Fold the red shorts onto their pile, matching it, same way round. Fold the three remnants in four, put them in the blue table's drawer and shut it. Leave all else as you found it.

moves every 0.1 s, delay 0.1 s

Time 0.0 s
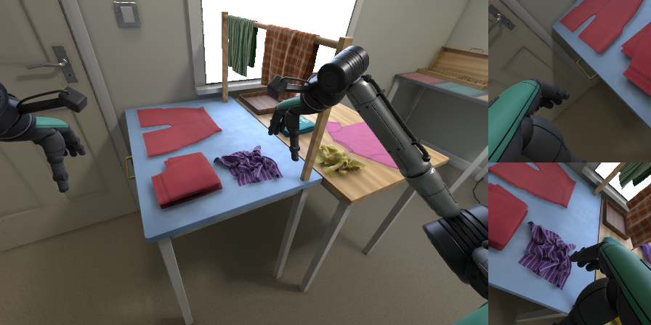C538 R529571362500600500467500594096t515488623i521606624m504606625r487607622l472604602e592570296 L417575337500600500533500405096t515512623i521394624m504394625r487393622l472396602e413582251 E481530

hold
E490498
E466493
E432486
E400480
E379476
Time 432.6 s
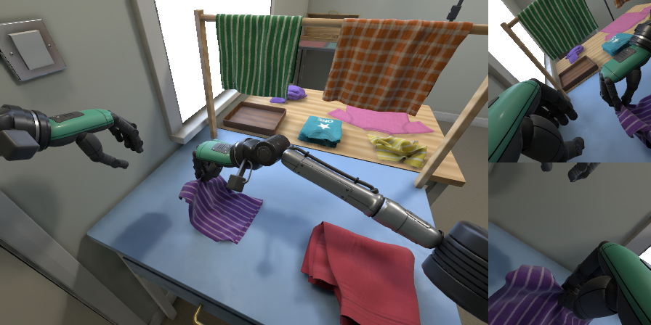C540 R473597351459590518420456541000t514537625i517551626m503548626r487547621l473549609e576571281 L443567335525593525456534417024t515473624i521434625m504433625r488433621l473431609e403592250 E506532

R514501494502501504500
R515504493502500504500
R515506492502500504500
R515506492502500505500
R515505492502500505500
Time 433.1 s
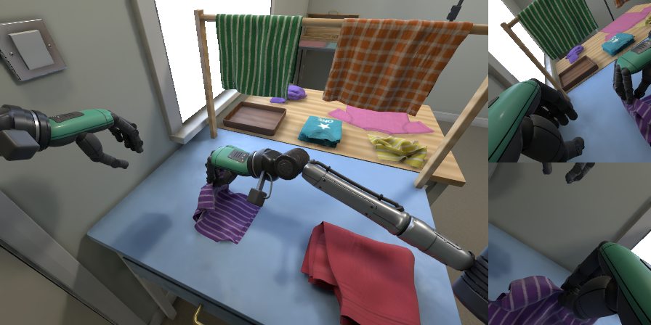C540 R481598347453586522424449541000t514537625i517551626m503548626r487547621l473549609e584575275 L443567335525593525456534417024t515473624i521434625m504433625r488433621l473431609e403592250 E506532

R515506492502500505500e516505486
R515509493503500505500
R514511493503500506500
R513512493503500506500
R513511493503500506500
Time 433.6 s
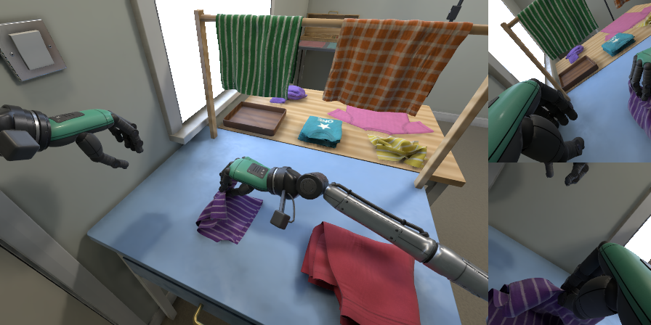C540 R489603343445579526430439538000t514537625i517551626m503548626r487547621l473549609e592580266 L443567335525593525456534417024t515473624i521434625m504433625r488433621l473431609e403592250 E506532

R512511493503500506500
R512511494502500505500
R508507496501500503500
hold
hold
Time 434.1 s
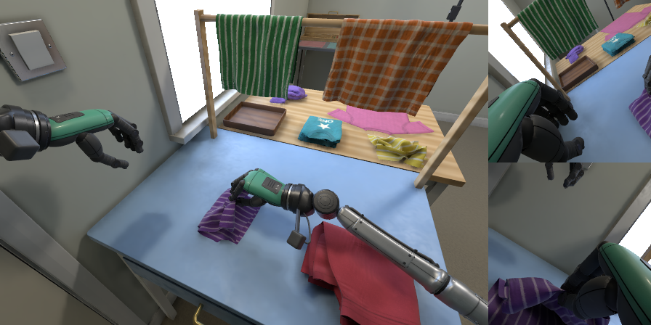C540 R494607340439573529436432536000t514537625i517551626m503548626r487547621l473549609e594587256 L443567335525593525456534417024t515473624i521434625m504433625r488433621l473431609e403592250 E506532

hold
hold
R500500500
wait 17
R502503498499500497500
R505506497497500494500
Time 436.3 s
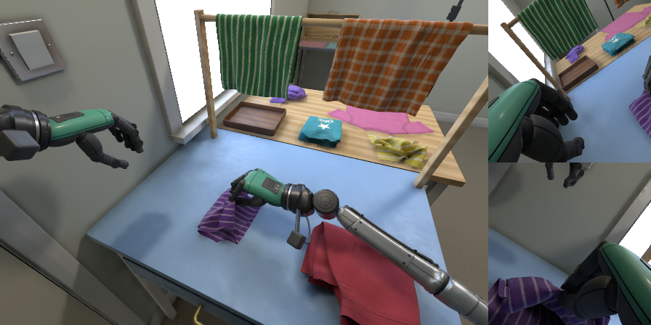C540 R494607340439574529436432536000t514537625i517551626m503548626r487547621l473549609e593587256 L443567335525593525456534417024t515473624i521434625m504433625r488433621l473431609e403592250 E506532

R507506497496500493500
R507507497496500492500e511485508
R506508496496499493500e509487507
R505509497497500494500
R504509498497500494500
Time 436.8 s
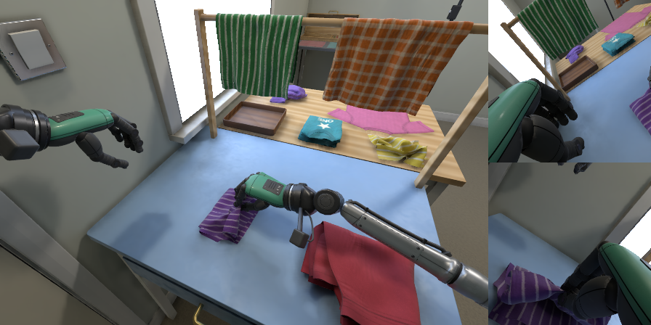C540 R498611338449582524428443539000t514537625i517551626m503548626r487547621l473549609e598581259 L443567335525593525456534417024t515473624i521434625m504433625r488433621l473431609e403592250 E506532

R504509498497500494500
R504508499497500495500
R503507498498500495500
R503506499498500496500
R502505499498500496500
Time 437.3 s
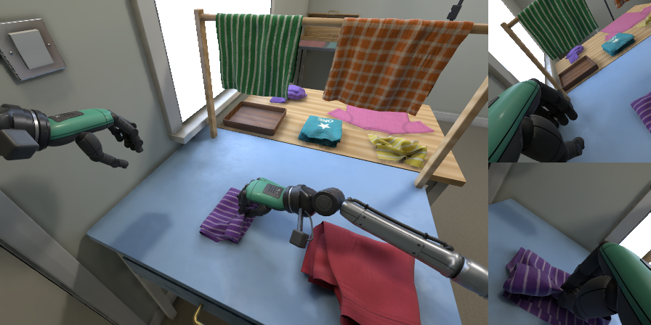C540 R500616337457588519422453542000t514537625i517551626m503548626r487547621l473549609e599578261 L443567335525593525456534417024t515473624i521434625m504433625r488433621l473431609e403592250 E506532

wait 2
R500500500
hold
Rr500501500
R499499500499499497500t503519492i503491497m501500498r499507501l498506501
R498499500497499495500t501500498i503506500m500514500r500514501l498515501
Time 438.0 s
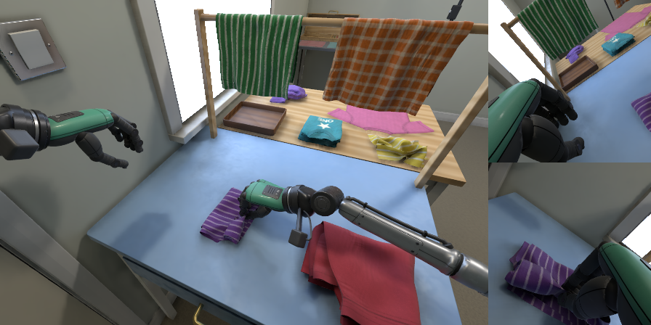C540 R501618337460590518421457543000t514537625i517552626m503548626r488547621l473549609e599578262 L443567335525593525456534417024t515473624i521434625m504433625r488433621l473431609e403592250 E506532

R498499501496500493500t500486499i502518501m500520501r499523501l499522500
R498499502496500491500t500483500i502521500m500522500r500516500
R497499502495500489500i502518499r501509499l501509499
R497499501494500489500t500493500i501508499r501506499l501506499
R497499501494500488500m500502500
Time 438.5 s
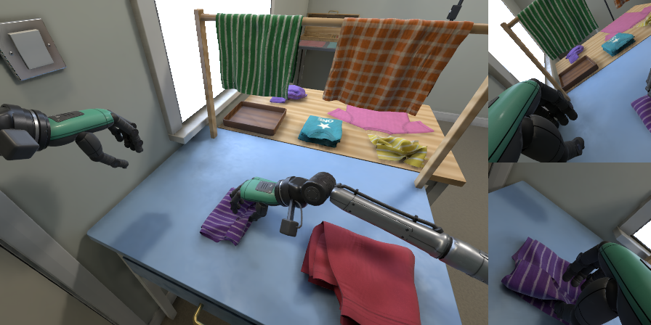C540 R500618337474596511415472545033t515523624i521571626m504571626r487568622l472571610e596574268 L443567335525593525456534417024t515473624i521434625m504433625r488433621l473431609e403592250 E506532

R497499502494500488500i500499500
R497499502494500488500i500499500
R496500501494499488500
R496501502495499489500
R496501502495500491500
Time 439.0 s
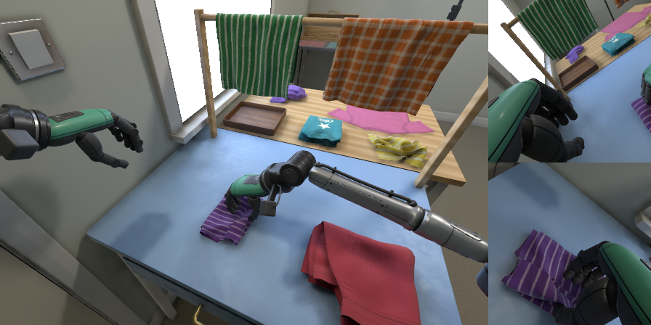C540 R499618338496600499411497546037t515521624i521572625m504573626r488573621l472574609e588569276 L443567335525593525456534417024t515473624i521434625m504433625r488433621l473431609e403592250 E506532

R497502501496500493500
R498502501498500495500
R500502501499500497500
R500500500
hold
